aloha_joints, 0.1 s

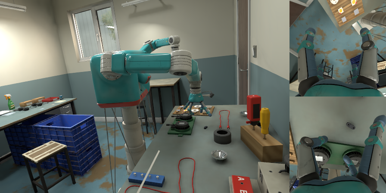R joints 85 22 -94 86 -91 69 35, 421 -25 77, -2 0 -100, -70 -72 2, 56, tips 0 -40 121, 94 0 110, 0 30 112, -96 0 108. L joints 78 104 -62 128 -68 91 -47, 314 395 319, -1 0 -100, 0 -100 0, 126, tips 0 73 123, 73 0 123, 0 -73 123, -73 0 123. Torso joints 512. Base. Camera 365 -1066 453, -22 95 -23, 97 20 -13
[1.357, 1.821, -1.089, 2.237, -1.192, 1.580, -0.814, 1.00, 0.000, 0.073, 0.123, 0.073, 0.000, 0.123, 0.000, -0.073, 0.123, -0.073, 0.000, 0.123, 1.492, 0.391, -1.641, 1.506, -1.587, 1.196, 0.610, 0.45, 0.000, -0.040, 0.121, 0.094, 0.000, 0.110, 0.000, 0.030, 0.112, -0.096, 0.000, 0.108, 0.512, 0.000, 0.000, 0.000]

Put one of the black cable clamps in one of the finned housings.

[1.357, 1.822, -1.089, 2.237, -1.192, 1.580, -0.815, 1.00, 0.000, 0.073, 0.123, 0.073, 0.000, 0.123, 0.000, -0.073, 0.123, -0.073, 0.000, 0.123, 1.467, 0.426, -1.643, 1.471, -1.583, 1.181, 0.473, 0.36, 0.000, -0.029, 0.113, 0.096, 0.000, 0.108, 0.000, 0.028, 0.111, -0.096, 0.000, 0.109, 0.512, 0.000, 0.000, -0.001]
